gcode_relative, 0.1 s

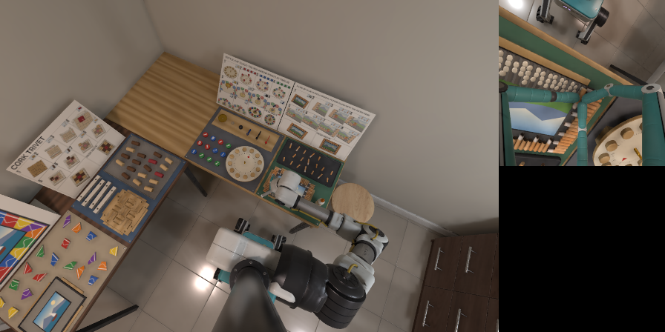R 356 44 -6, 2 24 -97, 8 97 24, 3, tips 0 -11 166, 5 4 167, -5 4 167. Camera 27 16 1179, 33 15 -93, 39 -92 0

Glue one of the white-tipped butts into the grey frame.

G91 G1 X0.0 Y0.0 Z0.0 A0.0 B0.0 C0.0 S0.0
